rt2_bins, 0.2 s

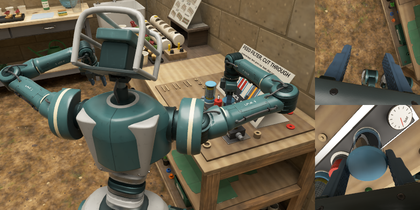R 453 -342 157, 0 2 -100, -100 -3 0, 57. L 407 272 234, 34 0 -94, 0 -100 0, 51. Base. Camera -613 -270 834, 81 20 -55, 21 -98 -4

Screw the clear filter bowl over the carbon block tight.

0 129 129 128 129 127 131 142 128 128 128 128 128 128 137 128 128 128
